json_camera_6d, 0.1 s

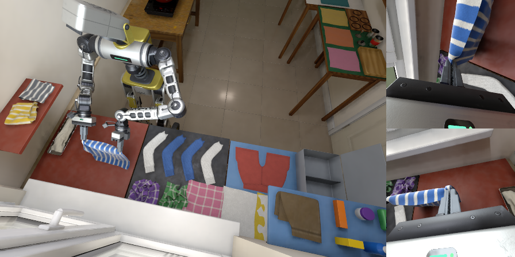R -614 51 1052, -13 98 17, -99 -13 3, 2. L -408 117 1046, -20 91 36, 18 -32 93, 3. Base. Camera 1980, 2 -44 -90
{"right": {"position": [-0.614, 0.051, 1.052], "rotation": [-0.053, 0.169, -0.984, -0.991, -0.134, 0.030], "gripper": 0.002}, "left": {"position": [-0.408, 0.117, 1.046], "rotation": [-0.962, -0.255, 0.100, 0.182, -0.324, 0.928], "gripper": 0.003}, "base": [0.000, 0.000, 0.000]}

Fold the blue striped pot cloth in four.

{"right": {"position": [-0.609, 0.041, 1.074], "rotation": [-0.043, 0.204, -0.978, -0.991, -0.130, 0.016], "gripper": 0.004}, "left": {"position": [-0.404, 0.107, 1.068], "rotation": [-0.964, -0.246, 0.098, 0.175, -0.318, 0.932], "gripper": 0.000}, "base": [0.000, 0.000, 0.000]}
